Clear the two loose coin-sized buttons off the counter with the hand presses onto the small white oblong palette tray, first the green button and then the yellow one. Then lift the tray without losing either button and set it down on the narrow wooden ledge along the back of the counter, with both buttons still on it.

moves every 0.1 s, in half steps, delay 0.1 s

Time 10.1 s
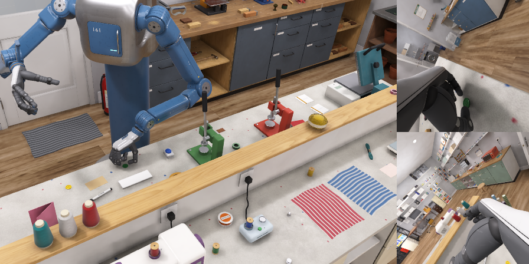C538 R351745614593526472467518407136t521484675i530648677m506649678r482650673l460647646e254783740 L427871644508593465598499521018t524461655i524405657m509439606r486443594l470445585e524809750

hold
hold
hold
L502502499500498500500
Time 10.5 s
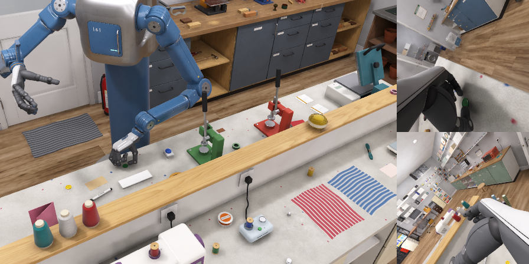C538 R351744614593526472467518407136t521484675i530648677m506649678r482650673l460647646e254783740 L427872644508593464598500521018t524461655i524405657m509439606r486443594l470445585e524809750

L500504497
L499506496
L499506493
L499506493
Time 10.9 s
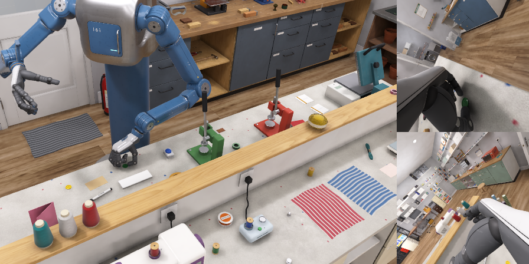C538 R351744614593526472467518407136t521484675i530648677m506649678r482650673l460647646e254783740 L426873643508593464598500521017t524461655i524406656m509439606r486443594l470445585e523809750

L503498503
Li499498501
Li499498501
hold
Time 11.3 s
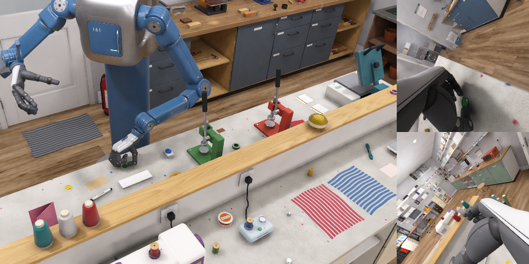C538 R351744614593526472467518407136t521484675i530648677m506649678r482650673l460647646e254783740 L427873643508593464598500521017t524461655i524406656m509439606r486443594l470445585e523809750

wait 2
L501498502t500497500i500503500
L501498504t500495500i500505500
L502498506i501505500
Lt500497500i501505500
Li501505500
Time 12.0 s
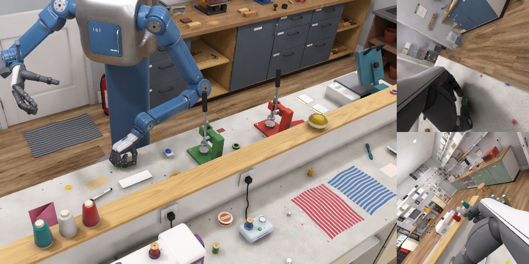C538 R351744614593526472467518407136t521484675i530648677m506649678r482650673l460647646e254783740 L427873643508593464598500521011t524457655i524409657m509439606r486443594l470445585e523809750

Lt500498500i500505500
Lt500502500i500501500
L501500502t500499499i500502499m500499498r500500498l500500499
Li500503498m500501495r500500496l501500496
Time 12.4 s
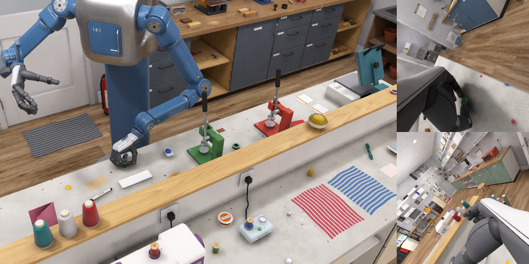C538 R351744614593526472467518407136t521484675i530648677m506649678r482650673l460647646e254783740 L427872643508593464598500521009t524456655i525413657m509439606r486443594l470445585e523809750

L501500502t500496499i500504498m500500495r500500496
Lm500500495r500500496l501499496
Lt501496499m500500495r500500496l501499496
Lt501497499m500500496r500499496
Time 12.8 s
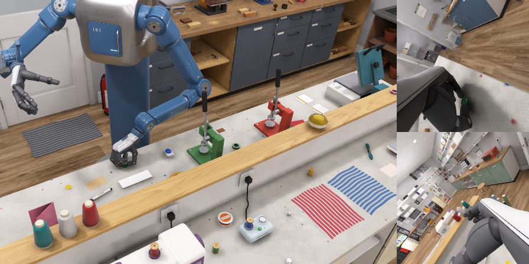C538 R351744614593526472467518407136t521484675i530648677m506649678r482650673l460647646e254783740 L427873643508593464598500521009t524457655i525413657m509439600r486443589l470444580e523809750

Lt501498499i501503499m500499497r500499497l500499497
Lr500498498l500499499
Lm500499500
Li500503499m500500501r499499500l500500501
L501494502t500497499
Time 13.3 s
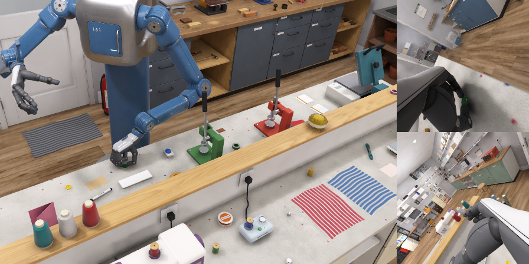C538 R351744614593526472467518407136t521484675i530648677m506649678r482650673l460647646e254783740 L427873643508593464598500521010t524457655i525413657m509438595r486442585l470442577e523809750

L503484500
L507470496498498501500l501500500
L518456487500494503500
L533450478501490502500
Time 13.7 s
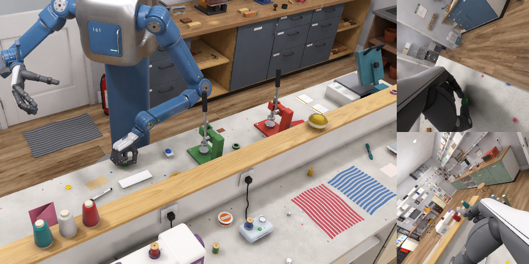C538 R351744614593526472467518407136t521484675i530648677m506649678r482650673l460647646e254783740 L427870643508593464598500522009t524457655i525413657m509438596r485442585l469442577e524808750

L553452464500484500500
L565462453500482500500e511492488
L570478450500482500500
L567492452499482498500t501496499i501504499
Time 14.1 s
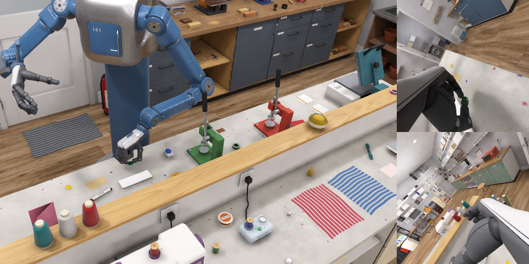C538 R351744614593526472467518407136t521484675i530648677m506649678r482650673l460647646e254783740 L437861636511593465595501531009t524457655i525413657m509438596r485442585l469442577e528806748

L561506457499484498500t501497499i501503499
L552514465499488498500t500496499m500500499
L541520474499492498500t500497499r500499499l501500499
L529522481499494498500i500503499
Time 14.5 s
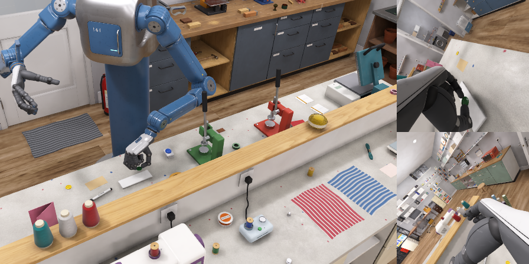C538 R351744614593526472467518407136t521484675i530648677m506649678r482650673l460647646e254783740 L449862627514593467591501541009t525457655i525413657m509438596r485442585l469442577e530805747

L515522490m500500501r500499500l501500500
L507518496r500500501
Li500503499
L500502503t500499500i500502499m500500501l500501501
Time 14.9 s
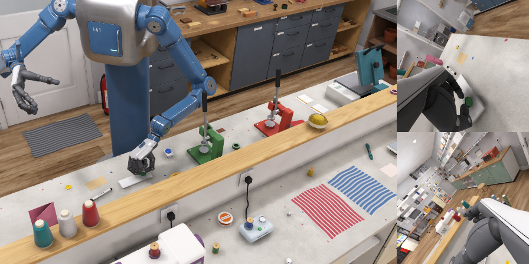C538 R352744614593526472467518407136t521484675i530648677m506649678r482650673l460647646e254783740 L454866624516593467590500544006t525454654i525416656m509438596r486441585l470442577e530804746

Lt500500501i500500501m500500510r500502508l500502507
Lt500497501i501503501
Lt500495500i501504500r500501506l501501505
Lt500495500i501506500
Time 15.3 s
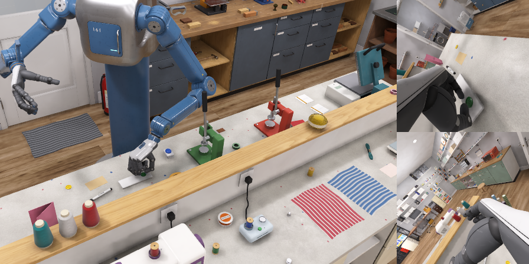C538 R351744614593526472467518407136t521484675i530648677m506649678r482650673l460647646e254783740 L454867624516593467590500544004t525453655i526417657m509438604r486443592l469444583e530805746

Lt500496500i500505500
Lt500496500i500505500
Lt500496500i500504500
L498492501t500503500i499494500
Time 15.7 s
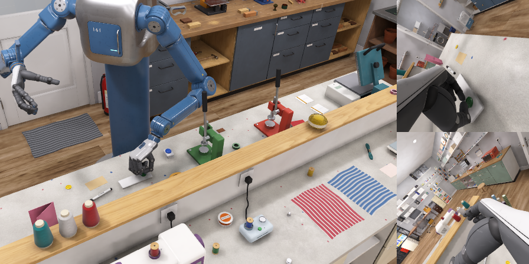C538 R351744614593526472467518407136t521484675i530648677m506649678r482650673l460647646e254783740 L454867624516593467590500544000t525447655i526423657m509438606r486443594l470445584e530805746

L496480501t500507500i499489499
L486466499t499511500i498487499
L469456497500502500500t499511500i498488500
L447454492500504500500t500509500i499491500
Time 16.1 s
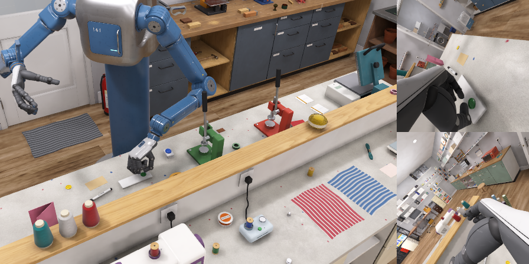C538 R352744614593526472467518407136t521484675i530648677m506649678r482650673l460647646e254783740 L453864623516593467590500544005t524453655i525414656m509438606r486443594l470445584e530804746

L423456489500508500500t500505500
L406464484499514498500e449526441
L397474482497518500500e442528436
L394480482498520501500e439524433
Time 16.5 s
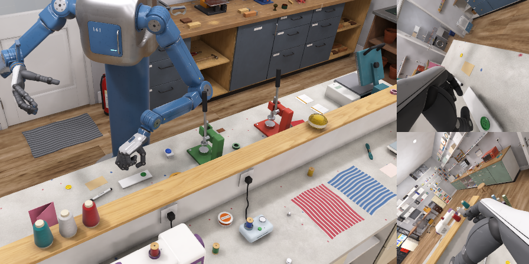C538 R352744614593526472467518407136t521484675i530648677m506649678r482650673l460647646e254783740 L438855621514593466592500538019t524462655i524405656m509438606r486443594l470445584e523808737

L392488483498520501500
L392492483498522501500
L391498481498522501500
L394502479497522503500
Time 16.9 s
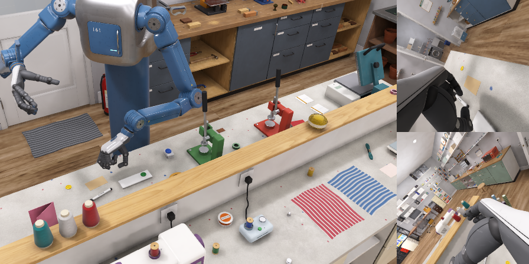C538 R351744614593526472467518407136t521484675i530648677m506649678r482650673l460647646e254783740 L416853617510592463597500525019t524462655i524405656m509438606r486443594l470445584e511813724

L394506479497522503500e430510441
L395510480497522503500e429506442
L395514480498522501500e427502444
L404518478498520501500e430500447
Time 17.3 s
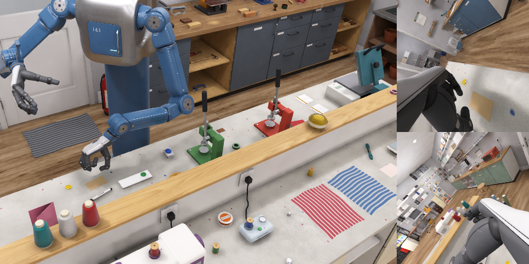C538 R351744614593526472467518407136t521484675i530648677m506649678r482650673l460647646e254783740 L394855612504592460600500510019t524462655i524405656m509438606r486443594l470445584e497814712

L412522479497516503500e435498453
L425526482497514503500e441498460
L436528483497512503500
L448528484500508503500
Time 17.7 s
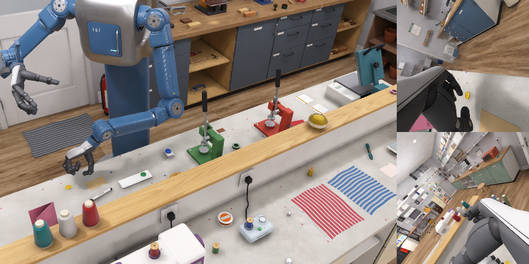C538 R351744614593525472467518407136t521484675i530648677m506649678r482650673l460647646e254783740 L375859608500591459600499498019t524462655i524405656m509438606r486443594l470445584e484814702

L460528486500504503500
L474526488
L485526492
L495518494
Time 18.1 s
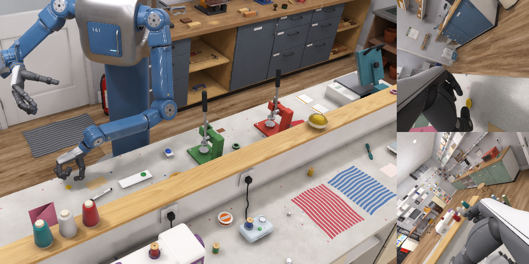C538 R351744614593526472467518407136t521484675i530648677m506649678r482650673l460647646e254783740 L365865604498591459600499494019t524462655i524405656m509438606r486443594l470445584e475813698

L502508499498502501500
hold
hold
hold
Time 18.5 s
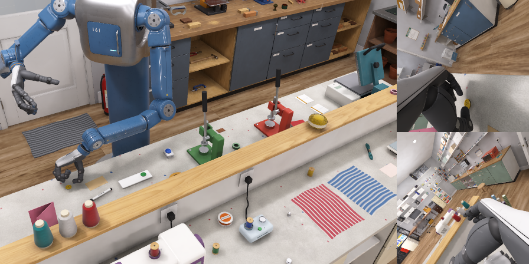C538 R351744614593526472467518407136t521484675i530648677m506649678r482650673l460647646e254783740 L364868603498591459600499493019t524462655i524405656m509438606r486443594l470445584e474813697

hold
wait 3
L504500502
L506502501
L507506499
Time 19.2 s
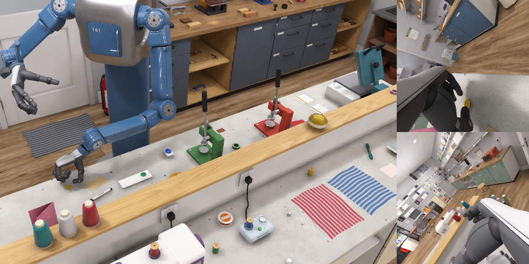C538 R351744614593525472467518407136t521484675i530648677m506649678r482650673l460647646e254783740 L364868603497591458600500493019t524462655i524405656m509438606r486443594l470445584e474813698

L506508498501498502500
L503508497
L499506496
L496506495
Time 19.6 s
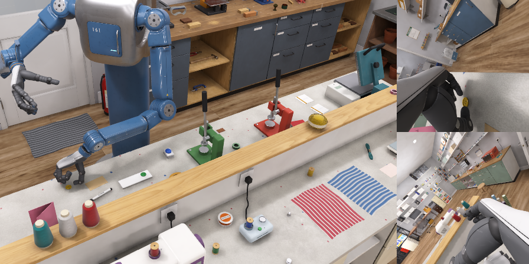C538 R351744614593526472467518407136t521484675i530648677m506649678r482650673l460647646e254783740 L365870602497591459600500494019t524462655i524405656m509438606r486443594l470445584e474813698

L496506495
L497506497
L499504496
L499506496
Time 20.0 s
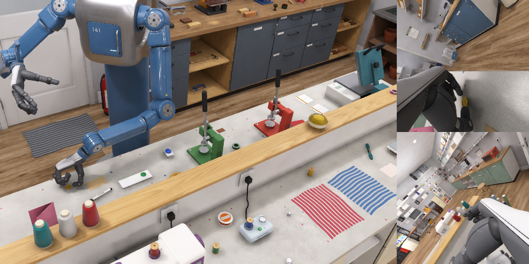C538 R351744614593525472467518407136t521484675i530648677m506649678r482650673l460647646e254783740 L364872601497591459600500494019t524462655i524405656m509438606r486443594l470445584e473813697

L499506496
L497506497
L498506494e496492485
L501498502i499500501e495498494
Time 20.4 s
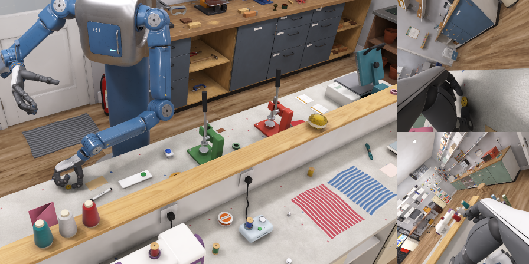C538 R351744614593526472467518407136t521485675i530648677m506649678r482650673l460647646e254783740 L363873600497591459600500494018t524462655i525405656m509438606r486443594l470445584e472813696

hold
L504498505
hold
hold
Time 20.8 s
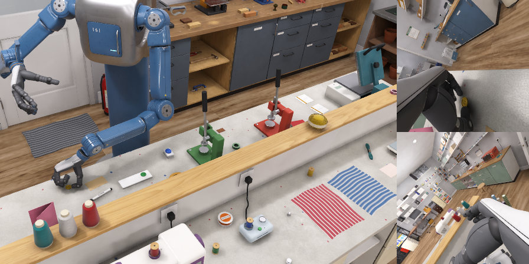C538 R351744614593525472467518407136t521484675i530648677m506649678r482650673l460647646e254783740 L363873600497591459600500494019t524462655i524405656m509438606r486443594l470445584e472813696

hold
Lt500499500
Lt500496500i500504500
Lt501495500i501505500
Li501505500
Lt500498500i500505500
Li500505500
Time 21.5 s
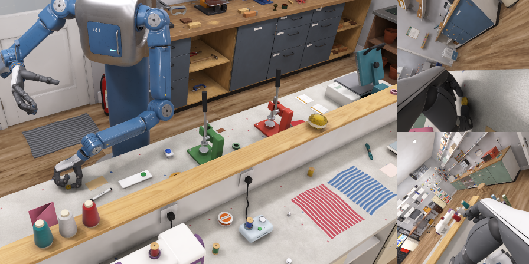C538 R351744614593525472467518407136t521484675i530648677m506649678r482650673l460647646e254783740 L363873600497591459600500494012t525457655i525409656m509438606r486443594l470445584e472813696

Lt500498500i501505500
Lt500497500i501505500
Lt500501500i500501500
Lt500498498i500503498m500500498r500500498l500500499
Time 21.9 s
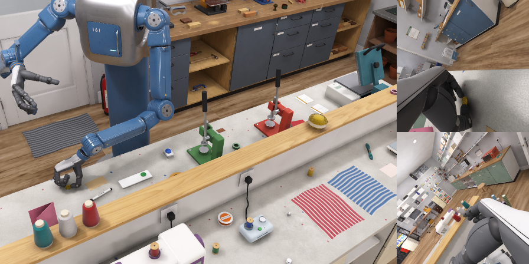C538 R351744614593525472467518407136t521484675i530648677m506649678r482650673l460647646e254783740 L363873600497591459600500494009t524456655i525413657m509438606r486443594l470445584e472813696

Lt500497498m500501495r500500496l501500496
Lt501495498i501504498r500500496
Li501504499m500500495r500500496l501499496
Lm500500495r500500496l501499496
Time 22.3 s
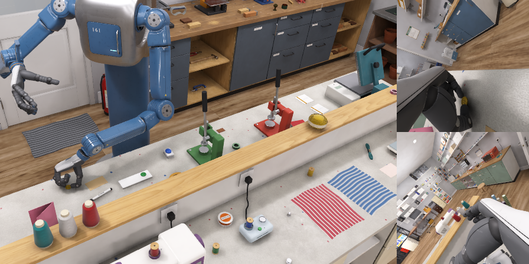C538 R351744614593525472467518407136t521484675i530648677m506649678r482650673l460647646e254783740 L363873600497591459600500494009t524456655i525413656m509439601r486443590l470445581e472813696

Lt500496499m500500496r500499496
L501498502m500500496r500499496l500499497
L504490502m500499496r500499497l500499497
L507478502
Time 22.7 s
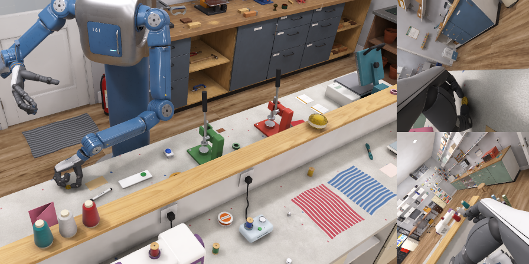C538 R351744614593525472467518407136t521484675i530648677m506649678r482650673l460647646e254783740 L363873600497591459600500494009t524456655i525413657m509438595r486443585l470443576e472813696

L515464503t500497499i500503499m500499499r499498499l500499499
L525454505500498500500m500500501r499498500l500500501
L546448509500494500500m500500502r499499501l500500502
L567450512500492500500m500500503r500500502
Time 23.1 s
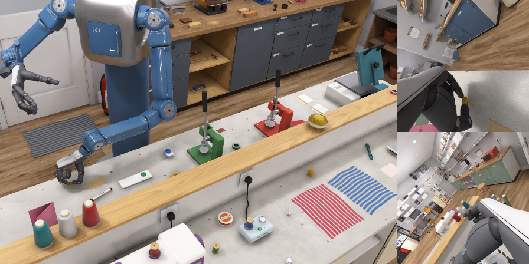C538 R351744614593525472468518407136t521484675i530648677m506649678r482650673l460647646e254783740 L367866600498591459600500495009t524456655i525413657m509438594r486441583l469442576e475813696

L587456514501488502500
L598464515503486500500m500500501
L605476517503486500500i501504498m500500499r500500499e566500536
L608482517502484499500t501495498m500500498r500499498l501500499
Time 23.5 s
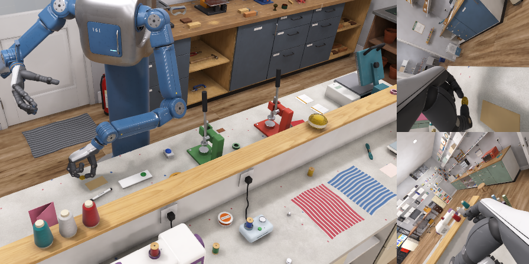C538 R351744614593525472467518407136t521484675i530648677m506649678r482650673l460647646e254783740 L384857603500591459600501503009t524456655i525413657m509438596r486441585l469442577e488813701

L608490517502484499500i501505498m500499497r500499497l501499498
L606494518503484497500
L606502518503484497500m500500498
L603508518502484499500m500500499l500500499e558490545
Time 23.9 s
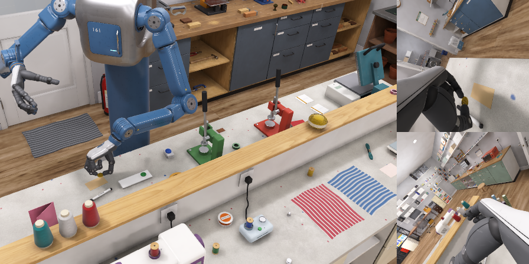C538 R351744614593525472467518407136t521484675i530648677m506649678r482650673l460647646e254783740 L405855607505592461599501514010t525456655i525414657m509437593r486440582l470441575e503812710

L598512515502486499500e553490545
L588516515502488499500e548488538
L578518513502490499500e541486531
L566522513502492499500e533488527
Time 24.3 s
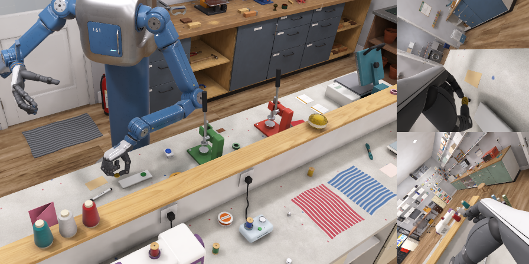C538 R351744614593526472467518407136t521484675i530648677m506649678r482650673l460647646e254783740 L425858610508592462597501523010t525456655i525414657m509437592r486440582l469442574e516809720

L555524509e525490521
L542528510502496499500
L528526505t500497499i500503499m500500501l501500501
L514524504m500500502r500500502l501501502
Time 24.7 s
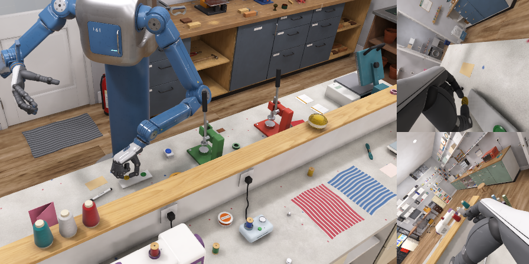C538 R351744614593526472467518407136t521484675i530648677m506649678r482650673l460647646e254783740 L435863611510593463596500526010t525456655i525414657m509437592r486440582l469442574e522807726

L505516503499500498500m500501503r500501502
Lm500501503r500501502l501501502
hold
hold
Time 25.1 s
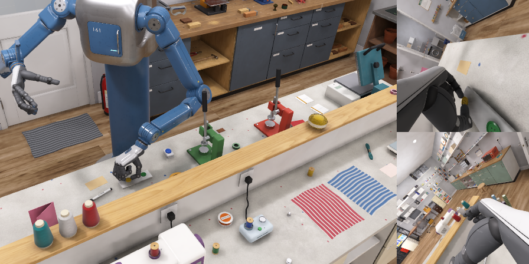C538 R351744614593526472467518407136t521484675i530648677m506649678r482650673l460647646e254783740 L436866611510592463596500526009t525456655i525414657m509438595r486441585l470443577e523807727

hold
L501498502
hold
L499502506
L499504508
L499506508
L499506506
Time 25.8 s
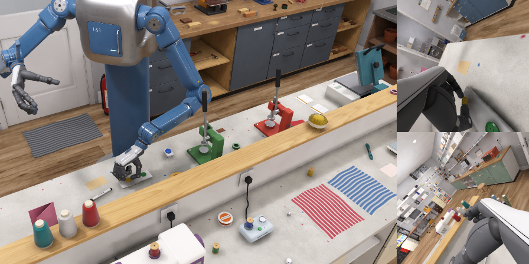C538 R351744614593526472467518407136t521485675i530648677m506649678r482650673l460647646e254783740 L436867612510592463596500526009t525456655i525414657m509438596r486441585l470443577e523807728

L499510506
L501510504
L501510502
L501508502
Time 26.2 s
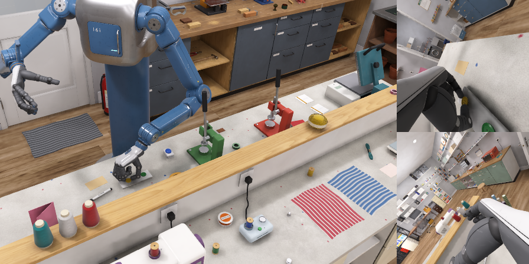C538 R351744614593526472467518407136t521484675i530648677m506649678r482650673l460647646e254783740 L436869613510592463596500526009t525456655i525414657m509438596r486441585l470443577e523807729

L501508502
L501498502
hold
L501498502
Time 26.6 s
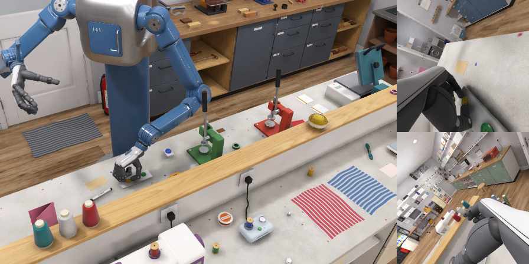C538 R351744614593526472467517407136t521484675i530648677m506649678r482650673l460647646e254783740 L436870613510592463596500526009t524457655i525414657m509438596r486441585l470443577e523807728

hold
hold
hold
Lt500498499i500502499
Lt500501500i500501500
